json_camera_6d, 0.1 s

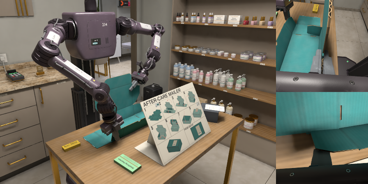R -109 239 1118, 20 83 52, 70 -50 52, 0. L -48 -20 1353, -59 75 -31, -69 -27 68, 3. Base. Camera 1454, 0 -93 -36
{"right": {"position": [-0.109, 0.239, 1.118], "rotation": [-0.689, -0.256, 0.678, 0.695, -0.495, 0.521], "gripper": 0.000}, "left": {"position": [-0.048, -0.020, 1.353], "rotation": [-0.424, -0.610, -0.670, -0.686, -0.267, 0.677], "gripper": 0.003}, "base": [0.000, 0.000, 0.000]}

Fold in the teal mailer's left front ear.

{"right": {"position": [-0.134, 0.233, 1.135], "rotation": [-0.689, -0.261, 0.676, 0.688, -0.527, 0.499], "gripper": 0.000}, "left": {"position": [-0.048, -0.019, 1.353], "rotation": [-0.420, -0.608, -0.674, -0.689, -0.270, 0.673], "gripper": 0.000}, "base": [0.000, 0.000, 0.000]}
